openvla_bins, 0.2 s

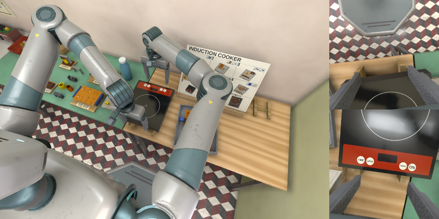R -39 -167 908, 3 49 87, -94 -29 20, 100. L -138 68 783, 4 48 88, -94 -29 20, 100. Base. Camera 828, -3 -48 -87

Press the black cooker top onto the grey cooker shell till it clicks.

129 130 130 128 128 128 199 129 129 131 128 128 128 200 128 128 128
